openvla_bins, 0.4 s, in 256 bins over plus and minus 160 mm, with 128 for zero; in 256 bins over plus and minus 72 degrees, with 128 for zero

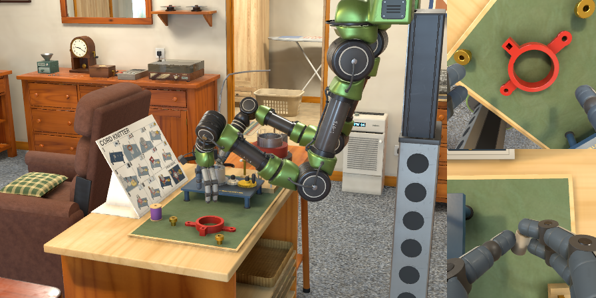R -15 45 2364, -42 79 44, 29 -34 89, 6, tips 0 -14 145, 12 6 145, -12 12 147. L -58 132 1885, 1 96 28, -34 -26 90, 106, tips 0 62 146, 12 -61 147, -12 -60 147. Base. Camera 795, -1 -96 -28

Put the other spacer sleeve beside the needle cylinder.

122 113 136 142 84 142 0 128 128 128 128 128 128 128 128 128 128 128 128 128 128 128 214 128 128 128 128 128 128 128 128 128 128 128 128
